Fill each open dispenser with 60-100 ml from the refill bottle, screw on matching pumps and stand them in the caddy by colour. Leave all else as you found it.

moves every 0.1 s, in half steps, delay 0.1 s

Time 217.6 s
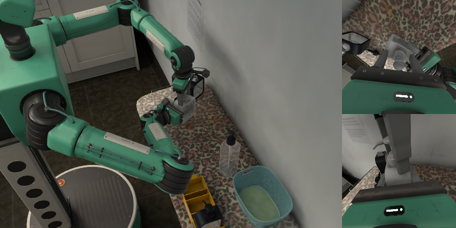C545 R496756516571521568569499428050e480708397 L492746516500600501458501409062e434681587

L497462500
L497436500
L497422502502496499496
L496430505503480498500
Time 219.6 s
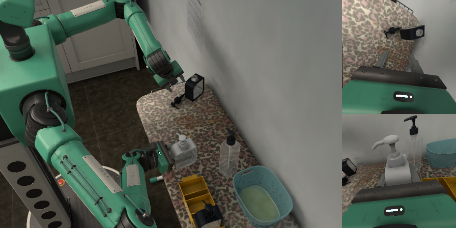C545 R494752447592518535536500407050e453698348 L484741532529588538578456544058e430678594

R496496448502510499500 L488554524480412443500
R499498476 L488552524477414440500e493556500
L488550524476416438500e501522494
L487546522474420435500e509490488
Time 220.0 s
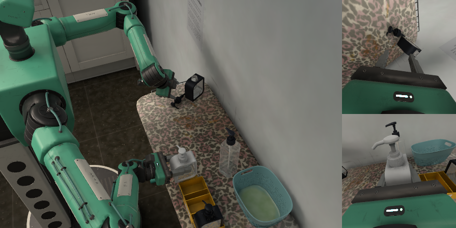C545 R494751434594518528528500404050e445693341 L482753536537580548514444582058e429691594

R497496500 L487540520472422433500e512482486
L486532521471426432500e512486483
L488528521471430434500e511494484
L490518517475448446500e509492486
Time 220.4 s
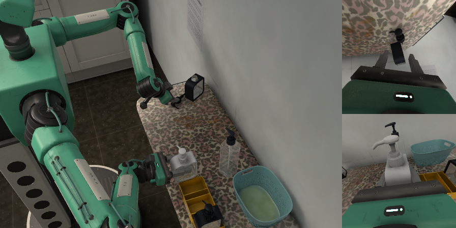C545 R494751434594518528528500404050e445693340 L479762541544570557445471578058e431689592

L491512512482466463500e508494487
R497498502 L495504506491482482500
hold
hold
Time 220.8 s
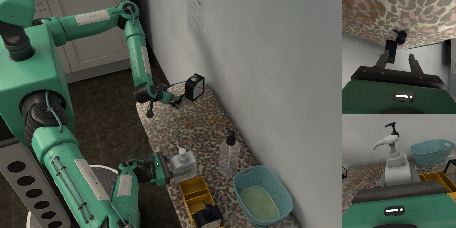C545 R494751434594518528528500404050e445693340 L478765543547564561421500561058e432688590

hold
hold
hold
hold
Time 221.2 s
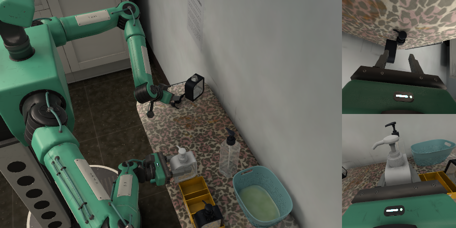C545 R494751434594518528528500404050e445693340 L478765543547564561421500561058e432688590

hold
hold
hold
hold
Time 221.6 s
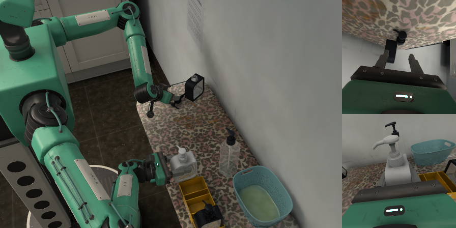C545 R494751434594518528528500404050e445693340 L478765543547564561421500561058e432688590

hold
hold
hold
hold
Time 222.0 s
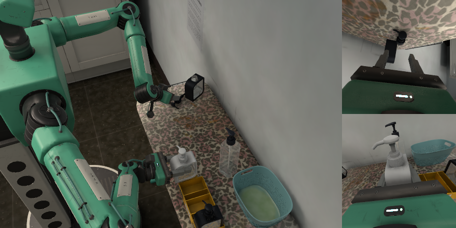C545 R494751434594518528528500404050e445693340 L478765543547564561421500561058e432688590

hold
hold
hold
hold
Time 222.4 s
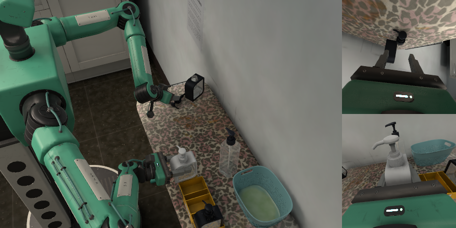C545 R494751434594518528528500404050e445693340 L478765543547564561421500561058e432688590

hold
hold
hold
hold
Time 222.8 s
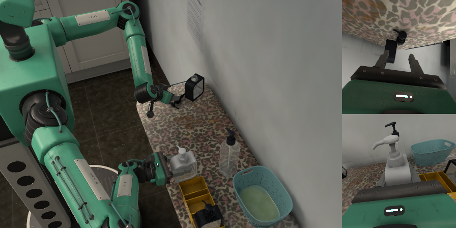C545 R494751434594518528528500404050e445693340 L478765543547564561421500561058e432688590

hold
hold
hold
hold
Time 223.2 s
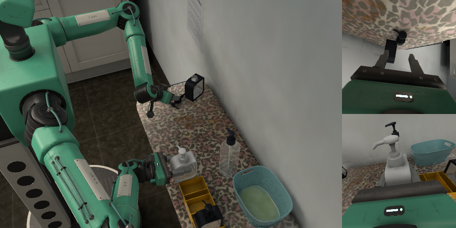C545 R494751434594518528528500404050e445693340 L478765543547564561421500561058e432688590

hold
hold
hold
hold
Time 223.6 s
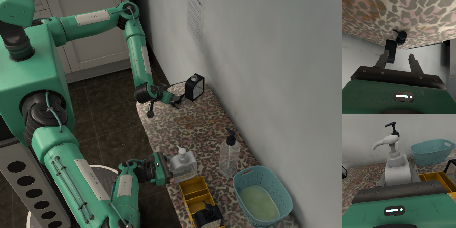C545 R494751434594518528528500404050e445693340 L478765543547564561421500561058e432688590

hold
hold
hold
hold
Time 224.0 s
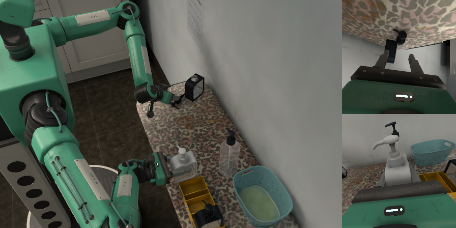C545 R494751434594518528528500404050e445693340 L478765543547564561421500561058e432688590

hold
hold
hold
hold
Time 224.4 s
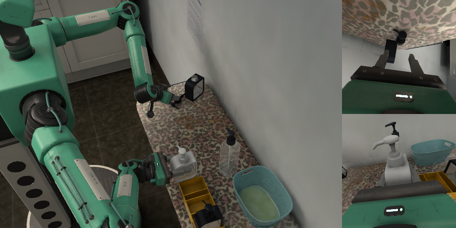C545 R494751434594518528528500404050e445693340 L478765543547564561421500561058e432688590

hold
hold
hold
hold
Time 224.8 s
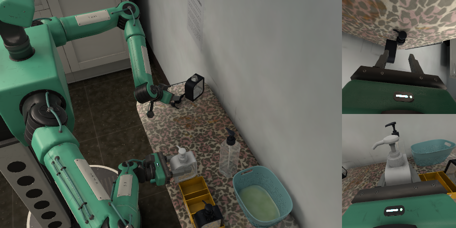C545 R494751434594518528528500404050e445693340 L478765543547564561421500561058e432688590

hold
hold
hold
hold
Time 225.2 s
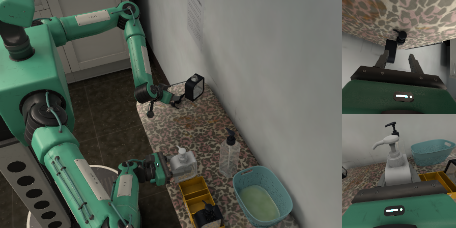C545 R494751434594518528528500404050e445693340 L478765543547564561421500561058e432688590

hold
hold
hold
hold
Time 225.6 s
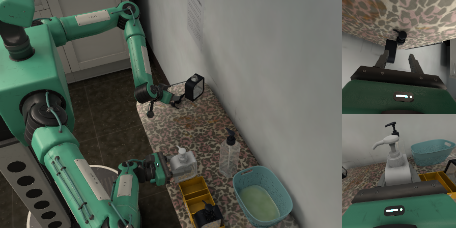C545 R494751434594518528528500404050e445693340 L478765543547564561421500561058e432688590

hold
hold
hold
hold
